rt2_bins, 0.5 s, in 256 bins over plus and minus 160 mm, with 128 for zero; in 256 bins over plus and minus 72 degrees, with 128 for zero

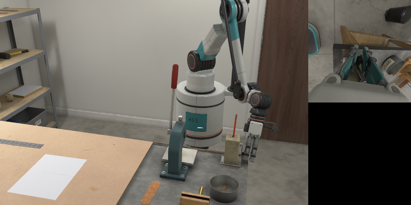R 545 312 39, 37 -10 -92, 93 0 37, 16. Camera 1811 274 837, -87 -28 -40, -29 96 -2

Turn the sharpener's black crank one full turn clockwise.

0 127 128 128 128 128 129 171
